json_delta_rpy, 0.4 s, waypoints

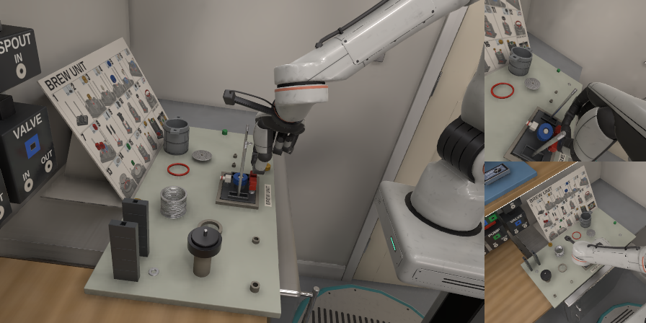R 519 29 925, 8 0 -100, 8 -100 0, 0, tips 24 58 153, 27 72 155, 9 64 89, -14 61 80, -31 60 72. Base. Camera 497 716 1342, 7 -86 -51, -98 -15 12

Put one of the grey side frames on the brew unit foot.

{"arm": {"position": {"x": 4.1, "y": 5.7, "z": 90.8}, "rotation": {"roll": 0.0, "pitch": -0.2, "yaw": 1.5}, "thumb": {"thumb_x": 4.8, "thumb_y": 26.6, "thumb_z": -16.3}, "index": {"index_x": 5.1, "index_y": -24.9, "index_z": -17.5}, "middle": {"middle_x": 0.0, "middle_y": 0.1, "middle_z": 0.0}, "ring": {"ring_x": -0.6, "ring_y": -0.4, "ring_z": 0.3}, "little": {"little_x": 0.6, "little_y": 0.0, "little_z": 0.0}}, "base": {"forward": 0.0, "left": -0.1, "turn_left": 0.0}}
